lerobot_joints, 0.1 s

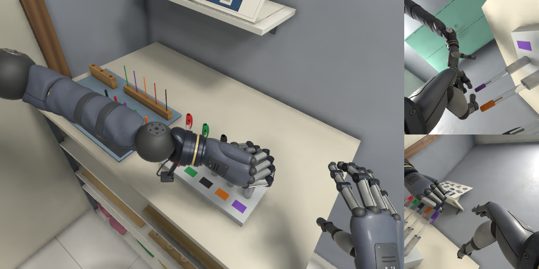R joints 11 61 -39 94 26 38 30, 542 -254 181, 67 61 -43, 32 28 90, 96, tips 15 -12 123, 21 106 124, 4 106 125, -13 107 122, -28 104 102. L joints 53 23 -87 99 -32 -19 1, 549 -123 180, 93 -34 -12, 34 94 4, 6, tips 18 -32 106, 18 -62 108, 6 -43 74, -10 -40 66, -21 -39 60. Torso joints 815. Base. Camera 214 -183 553, 58 38 -72, 61 -79 8
{"right_j1.pos": 11.2, "right_j2.pos": 61.2, "right_j3.pos": -39.2, "right_j4.pos": 93.8, "right_j5.pos": 26.4, "right_j6.pos": 37.9, "right_j7.pos": 29.8, "right_grip.pos": 100, "right_thumb_x.pos": 15.0, "right_thumb_y.pos": -12.1, "right_thumb_z.pos": 123.1, "right_index_x.pos": 21.1, "right_index_y.pos": 105.7, "right_index_z.pos": 124.2, "right_middle_x.pos": 4.0, "right_middle_y.pos": 106.4, "right_middle_z.pos": 125.3, "right_ring_x.pos": -12.5, "right_ring_y.pos": 106.7, "right_ring_z.pos": 121.6, "right_little_x.pos": -28.2, "right_little_y.pos": 104.4, "right_little_z.pos": 102.2, "left_j1.pos": 52.6, "left_j2.pos": 22.9, "left_j3.pos": -86.8, "left_j4.pos": 98.6, "left_j5.pos": -31.9, "left_j6.pos": -19.4, "left_j7.pos": 0.7, "left_grip.pos": 6, "left_thumb_x.pos": 17.5, "left_thumb_y.pos": -32.0, "left_thumb_z.pos": 106.5, "left_index_x.pos": 18.3, "left_index_y.pos": -62.1, "left_index_z.pos": 108.4, "left_middle_x.pos": 6.5, "left_middle_y.pos": -43.2, "left_middle_z.pos": 74.0, "left_ring_x.pos": -10.0, "left_ring_y.pos": -40.1, "left_ring_z.pos": 65.9, "left_little_x.pos": -21.1, "left_little_y.pos": -39.1, "left_little_z.pos": 59.6, "t1.pos": 815.3, "forward.pos": 0.0, "left.pos": 0.0, "turn_left.pos": 0.0}

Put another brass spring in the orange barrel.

{"right_j1.pos": 11.2, "right_j2.pos": 61.2, "right_j3.pos": -39.2, "right_j4.pos": 93.8, "right_j5.pos": 26.4, "right_j6.pos": 37.9, "right_j7.pos": 29.8, "right_grip.pos": 100, "right_thumb_x.pos": 14.9, "right_thumb_y.pos": -12.0, "right_thumb_z.pos": 123.1, "right_index_x.pos": 21.1, "right_index_y.pos": 105.6, "right_index_z.pos": 124.3, "right_middle_x.pos": 3.9, "right_middle_y.pos": 106.3, "right_middle_z.pos": 125.3, "right_ring_x.pos": -12.6, "right_ring_y.pos": 106.7, "right_ring_z.pos": 121.6, "right_little_x.pos": -28.2, "right_little_y.pos": 104.3, "right_little_z.pos": 102.2, "left_j1.pos": 53.2, "left_j2.pos": 23.4, "left_j3.pos": -87.1, "left_j4.pos": 99.4, "left_j5.pos": -31.3, "left_j6.pos": -19.7, "left_j7.pos": 0.6, "left_grip.pos": 6, "left_thumb_x.pos": 17.6, "left_thumb_y.pos": -32.2, "left_thumb_z.pos": 107.0, "left_index_x.pos": 18.3, "left_index_y.pos": -62.0, "left_index_z.pos": 107.5, "left_middle_x.pos": 6.5, "left_middle_y.pos": -43.2, "left_middle_z.pos": 74.2, "left_ring_x.pos": -10.1, "left_ring_y.pos": -40.2, "left_ring_z.pos": 65.4, "left_little_x.pos": -21.6, "left_little_y.pos": -39.1, "left_little_z.pos": 59.6, "t1.pos": 815.3, "forward.pos": -0.2, "left.pos": 0.0, "turn_left.pos": 0.0}
